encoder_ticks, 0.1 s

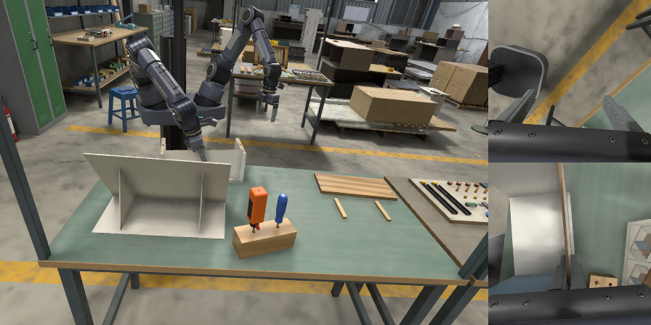R joints -2 61 7 65 -9 51 113, 626 -71 115, 7 34 -94, 97 -23 0, 3. L joints 5 19 -11 108 -20 50 -81, 413 327 196, 0 -1 -100, 98 21 0, 104. Torso joints 591. Base. Camera 1565 -416 682, -76 43 -49, 44 89 11
2028,2740,2130,2784,1947,2624,3332,3,2101,2263,1923,3271,1818,2620,1131,104,591,0,0,2048

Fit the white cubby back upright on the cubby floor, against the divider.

2032,2752,2132,2781,1943,2620,3327,0,2101,2263,1923,3271,1818,2620,1131,104,591,0,0,2048
